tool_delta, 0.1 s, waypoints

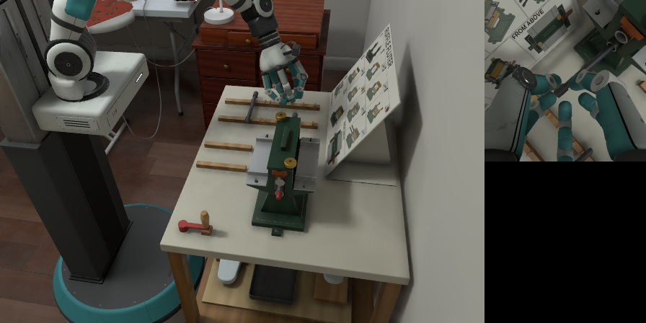R 107 673 1012, 36 84 -40, -86 46 21, 29, tips 0 -22 146, 19 -6 146, 15 21 147, -12 17 147, -19 -6 146. Base. Camera 835, -3 67 74, 100 5 0

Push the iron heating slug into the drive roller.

R455509519507535513493t500506500i494502500m500500500r504495500l506502500 B500500500
